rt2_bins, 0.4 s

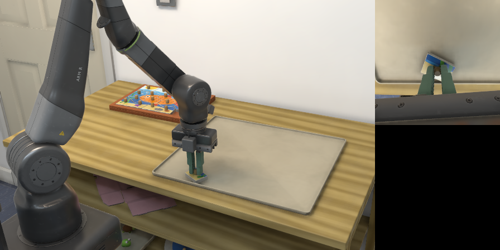R 382 -222 30, 0 1 -100, 13 -99 0, 11. Base. Camera -525 -791 683, 76 49 -44, 52 -85 -5

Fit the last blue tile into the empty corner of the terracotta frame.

0 144 141 163 128 128 136 238 128 128 128
